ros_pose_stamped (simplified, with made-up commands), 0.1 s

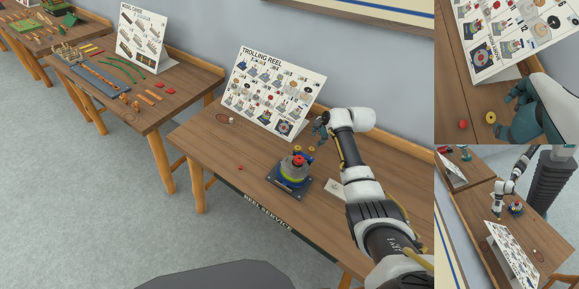R 551 -508 941, 0 0 -100, 99 -14 0, 24, tips 15 20 124, 15 74 125, 6 44 74, -10 41 66, -21 39 60. Base. Camera 68 -19 1554, 64 -11 -76, -18 -98 0
pose: {position: {x: 0.5506, y: -0.5077, z: 0.9412}, orientation: {x: -0.754, y: -0.656, z: 0.001, w: 0.001}}
gripper: {position: 0.0239}
thumb: {thumb_x: 0.0153, thumb_y: 0.0199, thumb_z: 0.1242}
index: {index_x: 0.0153, index_y: 0.0740, index_z: 0.1250}
middle: {middle_x: 0.0061, middle_y: 0.0435, middle_z: 0.0740}
ring: {ring_x: -0.0098, ring_y: 0.0405, ring_z: 0.0656}
little: {little_x: -0.0210, little_y: 0.0387, little_z: 0.0597}
base: {forward: 0.0000, left: 0.0000, turn_left: 0.000}

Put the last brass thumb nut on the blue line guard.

pose: {position: {x: 0.5545, y: -0.5151, z: 0.9180}, orientation: {x: -0.704, y: -0.710, z: -0.002, w: -0.002}}
thumb: {thumb_x: 0.0150, thumb_y: 0.0191, thumb_z: 0.1242}
index: {index_x: 0.0152, index_y: 0.0736, index_z: 0.1254}
middle: {middle_x: 0.0062, middle_y: 0.0435, middle_z: 0.0741}
ring: {ring_x: -0.0098, ring_y: 0.0405, ring_z: 0.0652}
little: {little_x: -0.0212, little_y: 0.0392, little_z: 0.0594}
base: {forward: 0.0002, left: -0.0001, turn_left: 0.000}
